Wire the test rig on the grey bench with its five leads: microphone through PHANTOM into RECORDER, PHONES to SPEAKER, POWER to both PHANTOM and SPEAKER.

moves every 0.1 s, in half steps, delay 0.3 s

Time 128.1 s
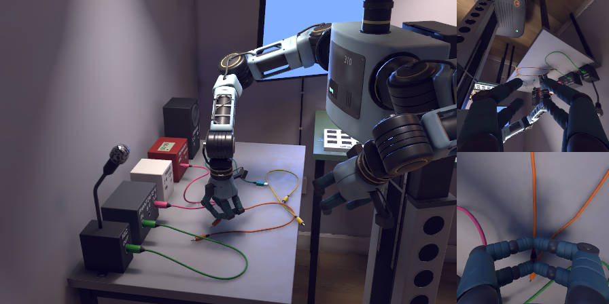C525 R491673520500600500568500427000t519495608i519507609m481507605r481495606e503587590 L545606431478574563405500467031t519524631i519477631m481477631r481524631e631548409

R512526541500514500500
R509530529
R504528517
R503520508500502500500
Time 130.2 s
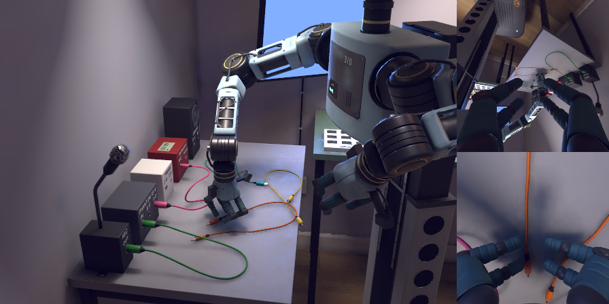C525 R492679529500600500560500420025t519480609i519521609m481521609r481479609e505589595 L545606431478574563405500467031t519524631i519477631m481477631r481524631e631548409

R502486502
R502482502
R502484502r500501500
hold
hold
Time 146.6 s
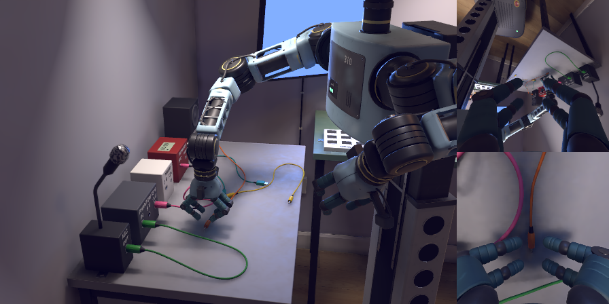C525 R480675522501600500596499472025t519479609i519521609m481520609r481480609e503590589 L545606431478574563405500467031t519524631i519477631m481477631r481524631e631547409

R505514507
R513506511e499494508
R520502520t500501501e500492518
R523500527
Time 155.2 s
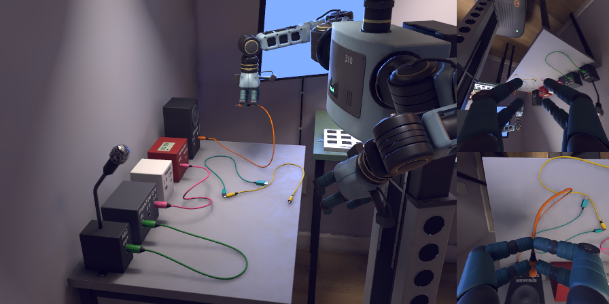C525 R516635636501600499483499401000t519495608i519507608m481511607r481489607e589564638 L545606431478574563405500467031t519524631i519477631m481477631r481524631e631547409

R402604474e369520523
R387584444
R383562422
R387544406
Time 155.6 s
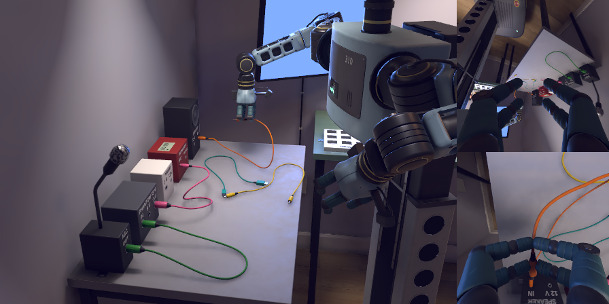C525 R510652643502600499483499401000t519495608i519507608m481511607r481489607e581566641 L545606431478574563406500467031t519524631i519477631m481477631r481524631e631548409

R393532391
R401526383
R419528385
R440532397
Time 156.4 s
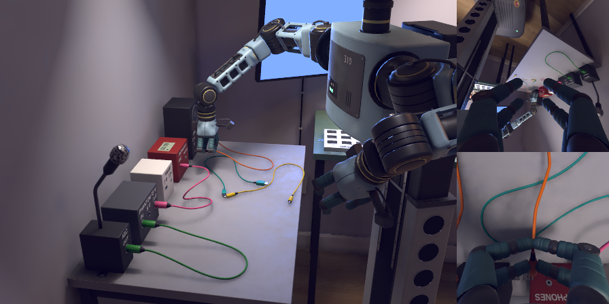C525 R476668611502600500484500401000t519495608i519507608m481511607r481489607e534571635 L545606431478574563406500467031t519524631i519477631m481477631r481524631e631548409

hold
hold
hold
hold
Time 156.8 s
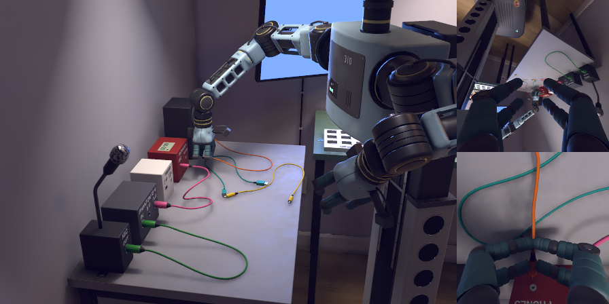C525 R475670607501600500484500401000t519495608i519507608m481511607r481489607e532572633 L545606431478574563405500467031t519524631i519477631m481477631r481524631e631548409

hold
R504498500
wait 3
R500500500e494494497
R498500500500500502500
R492500499502500504500
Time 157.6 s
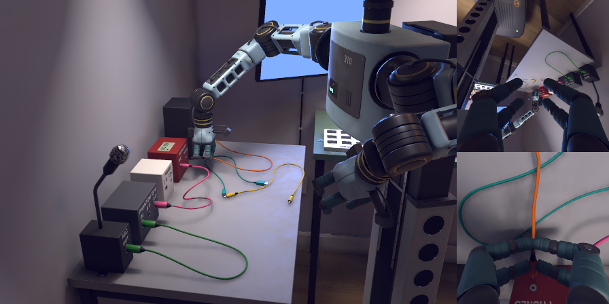C525 R475670607501600500484500401000t519495608i519507608m481511607r481489607e532572633 L545606431478574563405500467031t519524631i519477631m481477631r481524631e631548408

R488500501501502506500
R486498503
R484498502
R484498502
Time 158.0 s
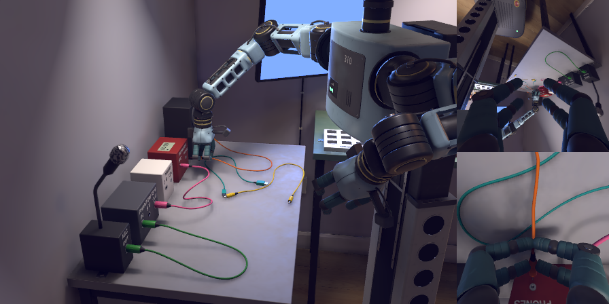C525 R474670607500600500484500401000t519495608i519507608m481511607r481489607e531571633 L545606431478574563405500467031t519524631i519477631m481477631r481524631e631548408

R484500502
R488500503
R492498503
R496498502
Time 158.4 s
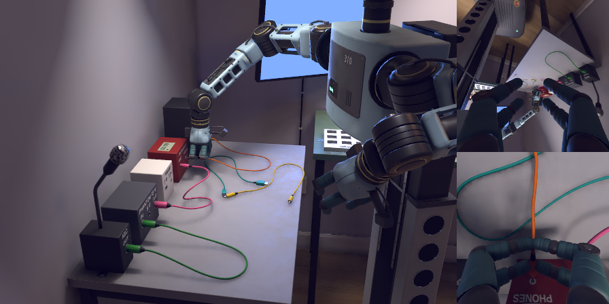C525 R471670608499600500483500401000t519495608i519507608m481511607r481489607e530572632 L545606431478574563405500467031t519524631i519477631m481477631r481524631e631548408

hold
hold
hold
R496500502t500509493i500487489m500487490r500513490
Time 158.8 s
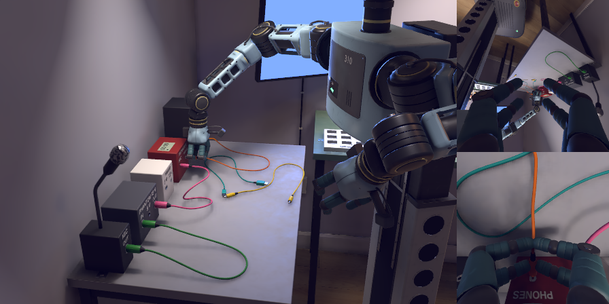C525 R470670608499600500483500401000t519495608i519507608m481511607r481489607e529572631 L545606431478574563405500467031t519524631i519477631m481477631r481524631e631548408

R494500501t500510492i500484486m500484488r500516488
R488500503m500484487r500516487
R484500502
R481500504i500486488m500486489r500514489
R478500504t500508495i500488491m500488492r500512492
R479502504t500506496i500491493m500492495r500508495
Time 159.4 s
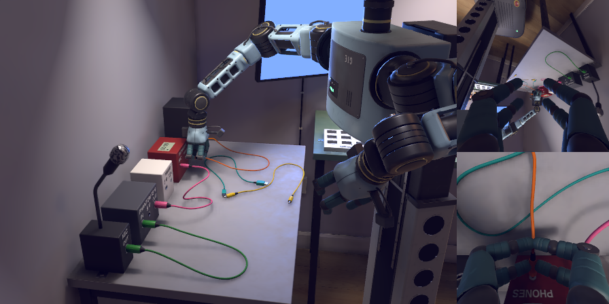C525 R469670608499600500483500401000t519495607i519506608m481510607r481490607e528572631 L545606431478574563405500467031t519524631i519477631m481477631r481524631e631548408

R483502504t500504497i500493495m500495497r500506497
Rt500502498i500496497m500497499r500503499
Rt500502499i500497498m500498500r500502500
Rm500498500
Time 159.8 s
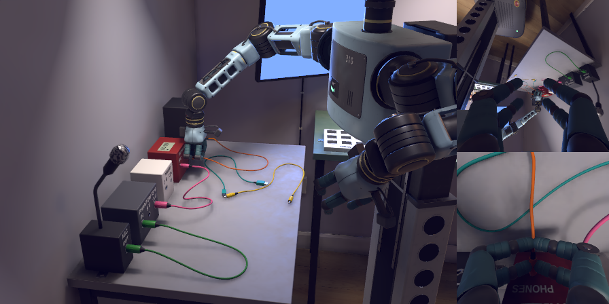C525 R467670608498600500483500401000t519495608i519506608m481509606r481491607e526572630 L546606431478574563405500467031t519524631i519477631m481477631r481524631e631548408

R488504503
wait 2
R496504502
R502504500
R504504498
hold
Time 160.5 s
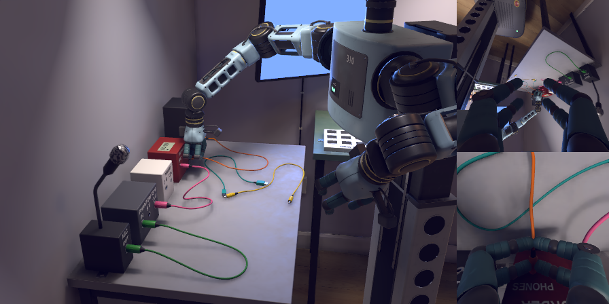C525 R466670609498600501483500401000t519494609i519507609m481510607r481490607e526572630 L546606431478574563405500467031t519524631i519477631m481477631r481524631e631548408

hold
R502504500
hold
hold
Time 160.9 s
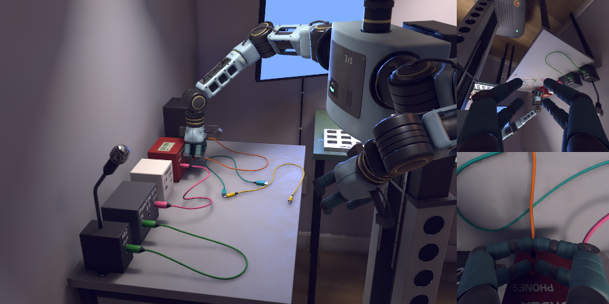C525 R467670608498600500483500401000t519494609i519507609m481510607r481490607e527572630 L545606431478574563406500467031t519524631i519477631m481477631r481524631e631548408

Rt500501499i500498498m500499500r500501500 L486504517494510499500t500498499i500503499m500503499r500496499
R500504500t500495500i500504499m500503501r500497501 L470512537486520497500t500491498i500514496m500513496r500486496
Rt500489500i500510500m500508502r500492501 L441526568475542493500t500497500i500505499m500505499r500494499
R500502500t500487500i500511500m500510502r500491502 L422538599462560494500t500490497i500515495m500515495r500485495
R506496499i500509500m500509501r500491501 L419548620452576497500t500503501i500495502m500495502r500506502
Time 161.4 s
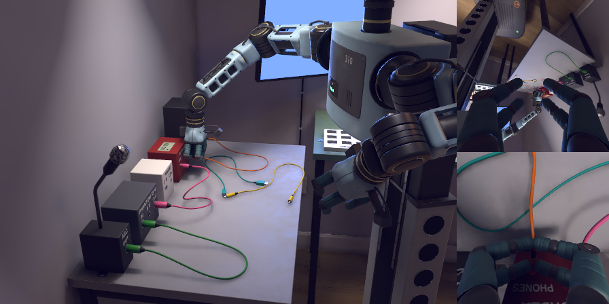C525 R467670608498600500483500401000t519493609i519509609m481510607r481490607e527572630 L543607433482576562404500472025t519521630i519480630m481480630r481520630e628548406

R515486495i500505500m500505501r500495501 L433552630447582505500
R537462492m500502500r500498500 L452550632446584515500t500506502
R557438490500498500500 L469550631447586523500e257640536
R572418483500488504500 L479548627451584529500m500498501
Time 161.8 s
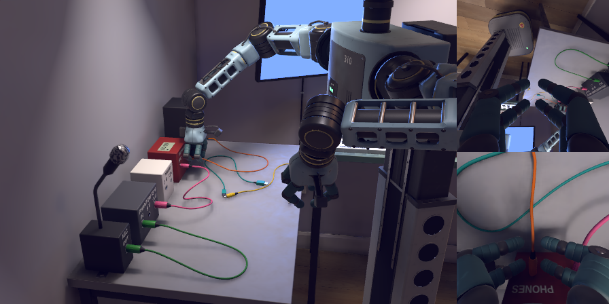C525 R467670608499600500483500401021t519481609i519518609m481519609r481481609e527572630 L533614448504588547400502506014t519517629i519486629m481486628r481514629e605556392

R575408477499474510500 L486546617455578530500
R575402469498452518500 L491536592465562527500
R576400463497430526500 L494526564476544522500
R578398462495414534500e648502523 L499514532489526513500
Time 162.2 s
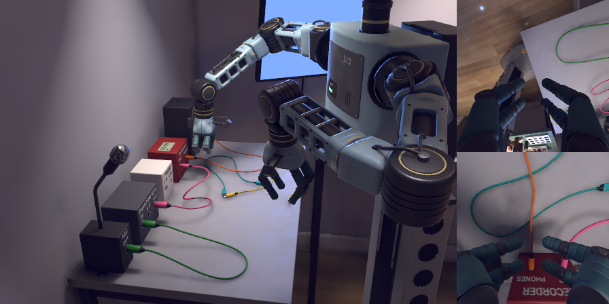C525 R476660606497600501486500401023t519480609i519520609m481520609r481480609e536569636 L527623469509598515415500553025t519521631i519480631m481479631r481521631e564580394

R578396460490406537500e660510510 L501506512
R578396462484404537500e663514494
R576398462478402534500e653520479
R574400463475402532500e634522469
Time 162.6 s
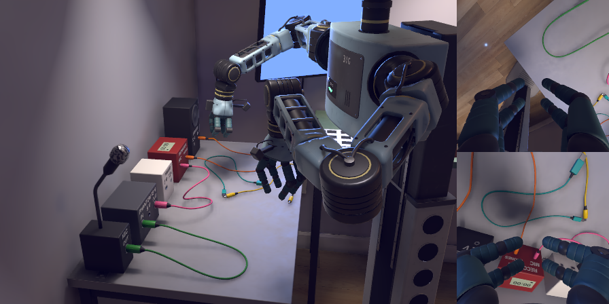C525 R488643601482598494526499403023t519480609i519520609m481520609r481480609e558568642 L525627480501600500431500573025t519521631i519480631m481479631r481521631e545587407

R572400465469402527500e604530466
R570402465466404523500e567534471
R564406466466410519500 L502500498
R551426473471426513500
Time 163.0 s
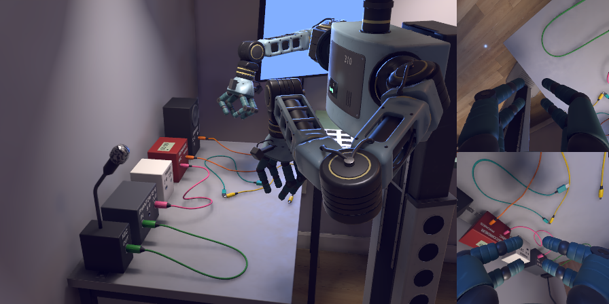C525 R502624593474590466578500438024t519480609i519520609m481520609r481480609e589572638 L525627480500600500432500573025t519521631i519480631m481479631r481521631e544587407

R536448482479448508500
R521470490486470503500
hold
hold
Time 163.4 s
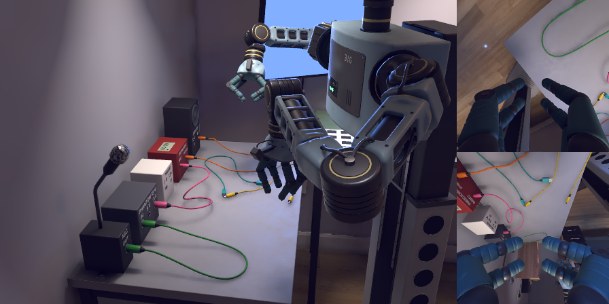C525 R511611589485582444597500475024t519480609i519520609m481520609r481480609e593576636 L525628480500600500432500573025t519521631i519480631m481479631r481521631e545587407

hold
hold
hold
hold
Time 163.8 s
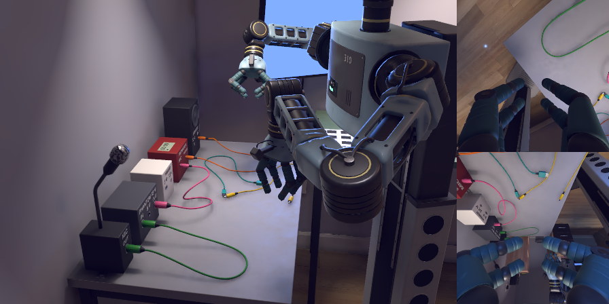C525 R513609588490579440599500484024t519480609i519520609m481520609r481480609e592576636 L525628480500600500432500573025t519521631i519480631m481479631r481521631e545587407

R504500496 L504498498
hold
hold
L504500498
R502498498
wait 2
B500497495
B500488482
B500477464
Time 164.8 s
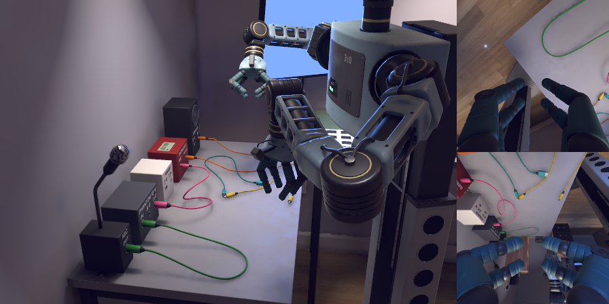C525 R513609588490579439599500484024t519480609i519520609m481520609r481480609e592576636 L525628479500600500432500573025t519521631i519480631m481479631r481521631e545587407

B500466448
B499460439
B499459437
B499463443
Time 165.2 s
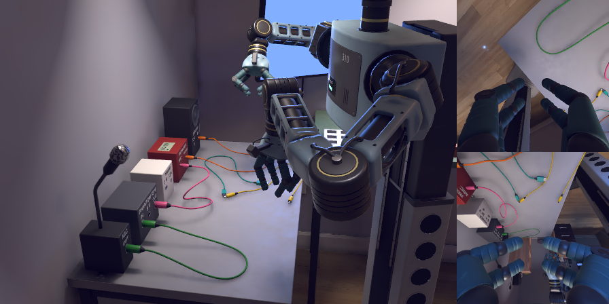C525 R517608598486579441597500477024t519480609i519520609m481520609r481480609e602576644 L522628489500600501437499578025t519521631i519480631m481479631r481521631e533587420

B500471455
B500482472
hold
hold
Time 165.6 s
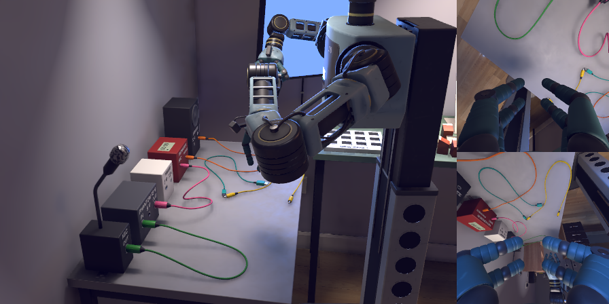C525 R530609629476579443592500460024t519480609i519520609m481520609r481480609e621576656 L516627521500600500452500588025t519521631i519480631m481479631r481521631e516587447

hold
hold
hold
hold
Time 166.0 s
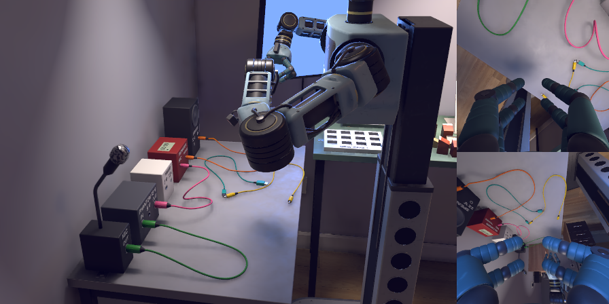C525 R533609632474579445590500457024t519480609i519520609m481520609r481480609e623576658 L516628525500600500454500589025t519521631i519480631m481479631r481521631e515587449

hold
hold
hold
hold
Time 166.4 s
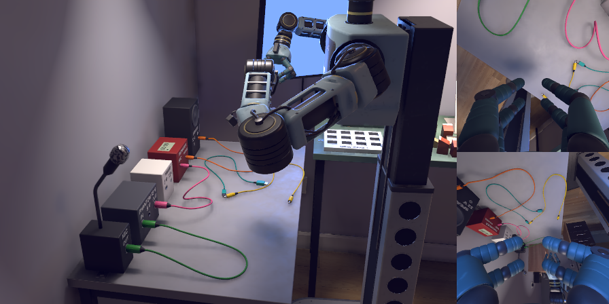C525 R533609633474579444590500457024t519480609i519520609m481520609r481480609e623576657 L516627526500600500455500589025t519521631i519480631m481479631r481521631e514587450

hold
hold
Le492472495
Le485440492
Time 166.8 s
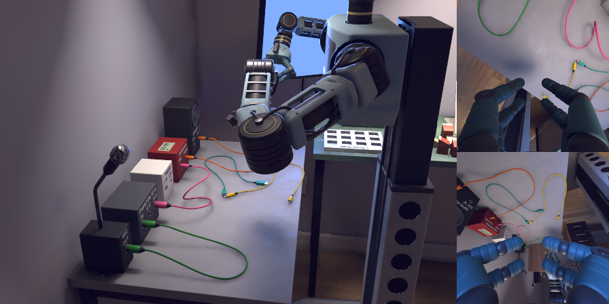C525 R533609633474579445590500457024t519480609i519520609m481520609r481480609e623576658 L516628525500600500455500589025t519521631i519480631m481479631r481521631e514587450

Le481412492
Le482402496
Le486396499
Re500502500 Le489394505
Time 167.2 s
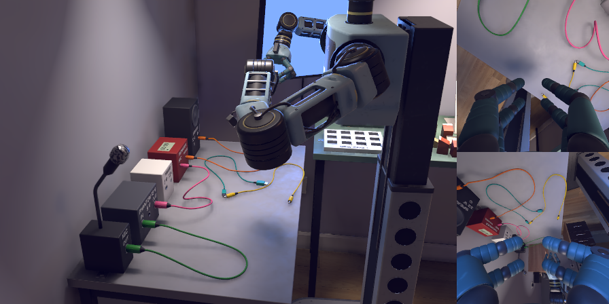C525 R533609633474579445590500457024t519480609i519520609m481520609r481480609e623577658 L516628525500600500455500589025t519521631i519480631m481479631r481521631e512579449

Le495394512
Le498394518
Le504392524
Le509390533
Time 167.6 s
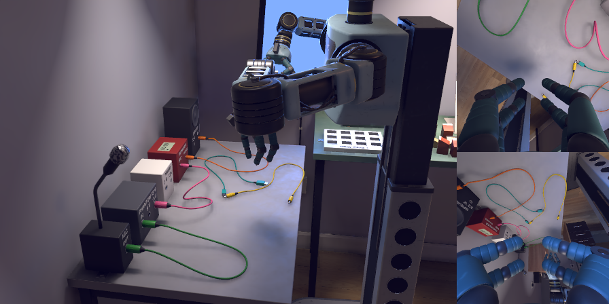C525 R533609633474579445590500457024t519480609i519520609m481520609r481480609e623576657 L516628525500600500455500589025t519521631i519480631m481479631r481521631e510566449

Le514388540
Le521388548
Le526388557
L504500502502498496500t500502500i500497500m500498500r500502500e526408557
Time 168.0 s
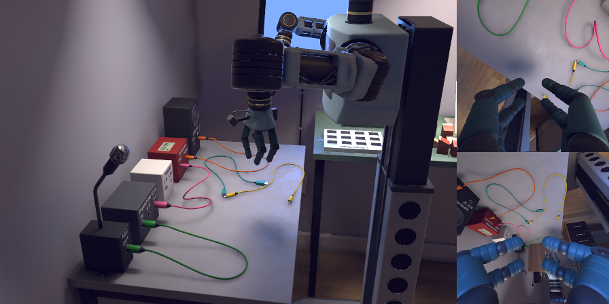C525 R533609633474579445590500457024t519480609i519520609m481520609r481480609e623577657 L516628525500600500455500589025t519521631i519480631m481479631r481521631e511543455

L513502511505492488500e512452537
L527506527511482475500e494500519
L547508547515466455500
L562504567518450438500
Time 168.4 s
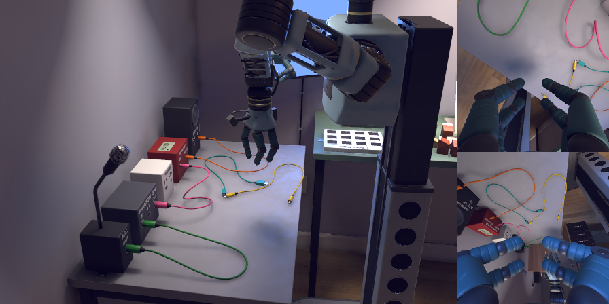C525 R533609633474579445590500457024t519480609i519520609m481520609r481480609e623577657 L516628525500600500454500589026t519521631i519479631m481479631r481521631e514529462

L566494581517436427500
L562482587514426421500
L551468592510420419500
L537458594504414418500
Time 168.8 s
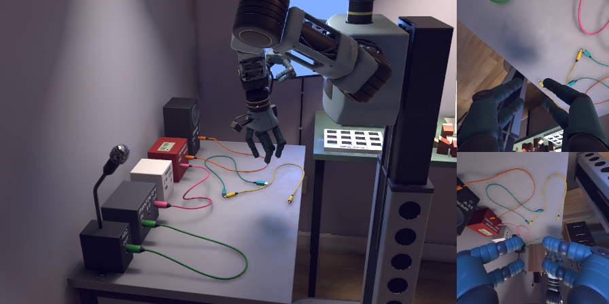C525 R533609633474579445590500457024t519480609i519520609m481520609r481480609e623577657 L523629533521597509441505580030t519523631i519477631m481477631r481523631e511532464

L516452598498408417500
L494450600494404417500
L472452602490400417500
L451454602489398414500
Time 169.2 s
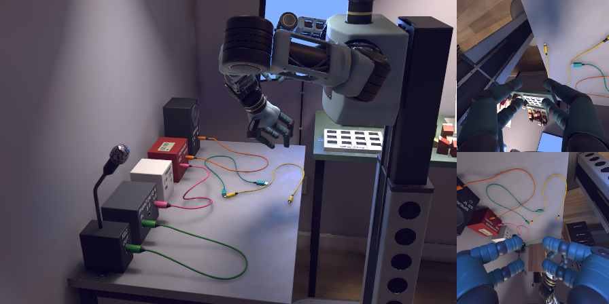C525 R533609633474579445590500457024t519480609i519520609m481520609r481480609e623577657 L533623551555576535419539543030t519523631i519477631m481477631r481523631e505547464

L432460600487398414500
L416468596487396414500
L399478588485396414500
L387486579485394414500
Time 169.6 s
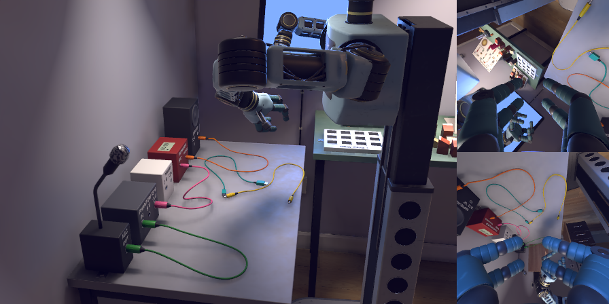C525 R533609633474579445590500457024t519480609i519520609m481520609r481480609e623577657 L528615570556551565436577495030t519523631i519477631m481477631r481523631e503556465

L379498568487394412500
L378510556487394412500
L379526542489396410500
L386538531489396410500
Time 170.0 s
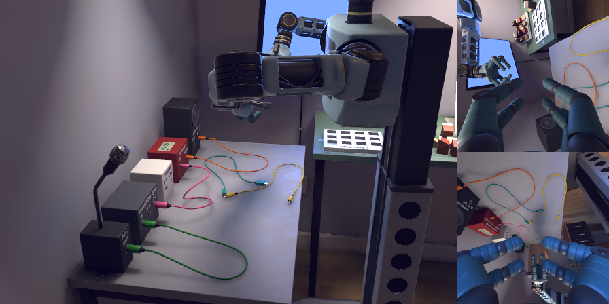C525 R533609633474579445590500457024t519480609i519520609m481520609r481480609e623577657 L513611584535537586486593466030t519523631i519477631m481477631r481523631e502560467

L398552518489398408500
L415566507489400408500
L436580500487402408500
L460590494485404410500
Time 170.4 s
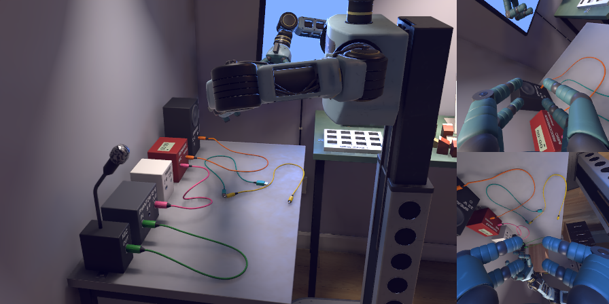C525 R533609633474579445590500457024t519480609i519520609m481520609r481480609e623577657 L488615594493537593560575474030t519523631i519477631m481477631r481523631e501569472

L487600489481406412500
L516604485477410413500e510564559
L544608482470414415500e511552569
L572606481464418420500e512542578
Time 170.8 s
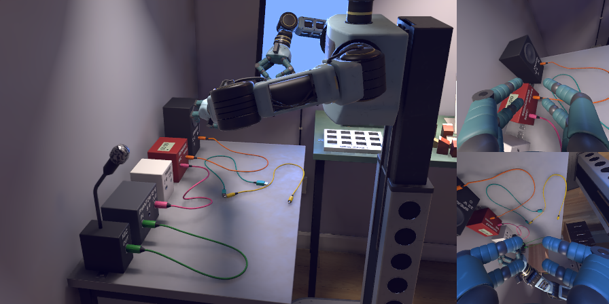C525 R533609633474579445590500457024t519480609i519520609m481520609r481480609e623577657 L477629594469555577594532515030t519523631i519477631m481477631r481523631e501582478

L601598478455422425500
L621588474449428430500
L638570470442434438500
L636552470443446448500e529526587
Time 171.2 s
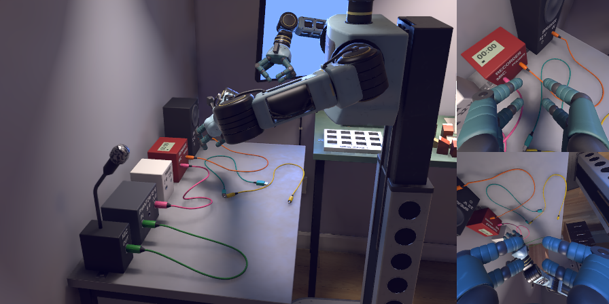C525 R533609633474579445590500457024t519480609i519520609m481520609r481480609e623577657 L482646591469579553584496554030t519523631i519477631m481477631r481523631e503588487

L613530473451462463500
L580514480464476476500
L543504488
hold
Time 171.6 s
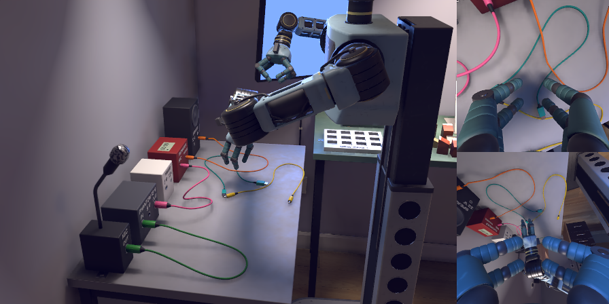C525 R533609633474579445590500457024t519480609i519520609m481520609r481480609e623577657 L504660586490598516553492584030t519523631i519477631m481477631r481523631e507595501

L504500496498498498500
hold
hold
L504502500500494500500
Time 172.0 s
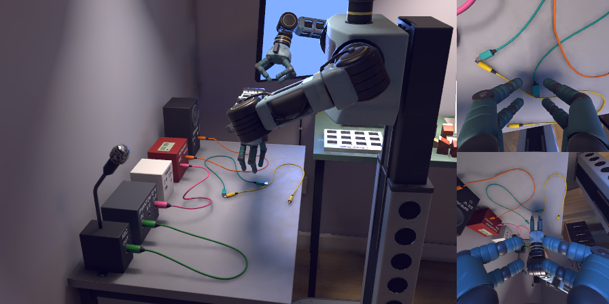C525 R533609633474579445590500457024t519480609i519520609m481520609r481480609e623577657 L514662583499600500543500590030t519523631i519477631m481477631r481523631e510596507

L504508500500486500500
L506518503500476500500
L506528503502472500500
L506538503502478500500
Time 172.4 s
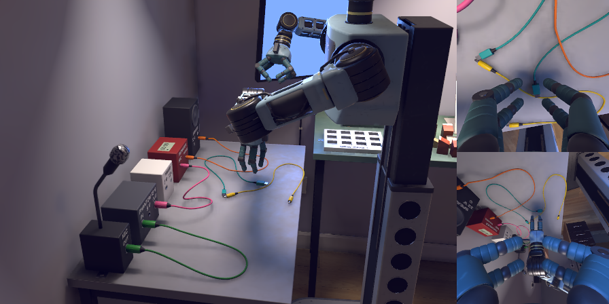C525 R533609633474579445590500457024t519480609i519520609m481520609r481480609e623577657 L515663583500600500541500591030t519523631i519477631m481477631r481523631e510597508

L504546500500486500500
L504546498
L502544498
L502534498
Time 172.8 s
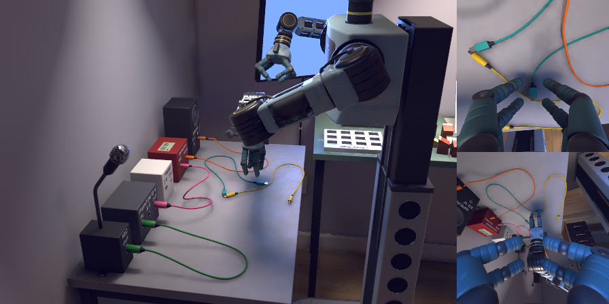C525 R533609633474579445590500457024t519480609i519520609m481520609r481480609e623577657 L515667584500600500529500596030t519523631i519477631m481477631r481523631e512599508

L502522498
L500512498
hold
hold
